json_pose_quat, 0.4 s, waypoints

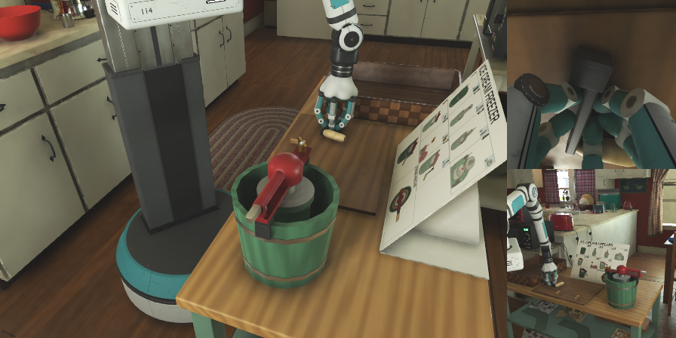R 366 393 29, 4 -11 -99, 95 -29 7, 18, tips 0 -24 147, 13 -4 147, 9 12 147, -7 11 148, -21 -8 147. Camera 1132 -288 572, -73 38 -57, 49 87 -4
{"arm": {"position": [0.366, 0.393, 0.029], "rotation": [0.055, 0.803, 0.593, -0.017], "gripper": 0.018, "thumb": [0.000, -0.024, 0.147], "index": [0.013, -0.004, 0.147], "middle": [0.009, 0.012, 0.147], "ring": [-0.007, 0.011, 0.148], "little": [-0.021, -0.008, 0.147]}}

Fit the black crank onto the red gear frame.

{"arm": {"position": [0.365, 0.393, 0.029], "gripper": 0.000, "thumb": [0.000, -0.023, 0.147], "index": [0.004, -0.001, 0.149], "middle": [0.003, 0.004, 0.148], "ring": [-0.002, 0.003, 0.149], "little": [-0.020, -0.007, 0.147]}}
